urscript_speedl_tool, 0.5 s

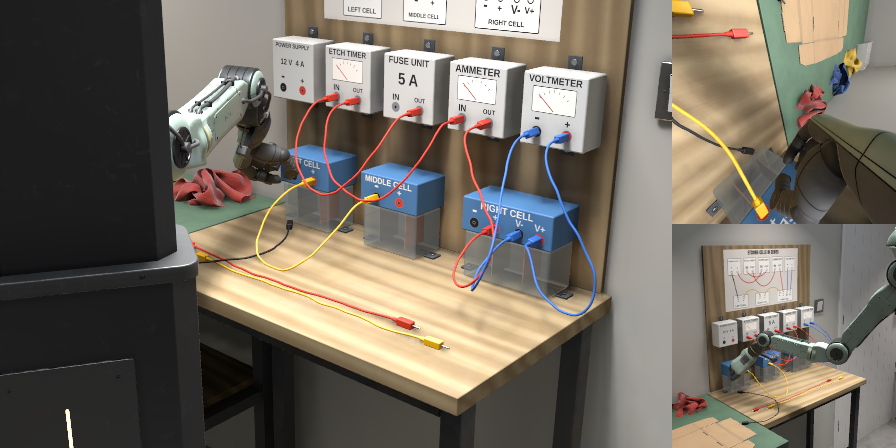R -96 491 1681, 68 64 35, -67 38 64, 7, tips 22 37 129, 24 75 130, 8 52 89, -14 48 79. Base. Camera 592, 0 33 94, 100 0 0

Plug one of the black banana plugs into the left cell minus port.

speedl(in_tool([0.029, 0.000, -0.010, -0.02, 0.44, -0.03]), a=5)
rq_move(239)
set_thumb([0.000, 0.000, 0.000])
set_index([0.000, 0.000, 0.000])
set_middle([0.000, 0.000, 0.000])
set_ring([0.000, 0.000, 0.002])
set_base([0.000, 0.000, 0.000])
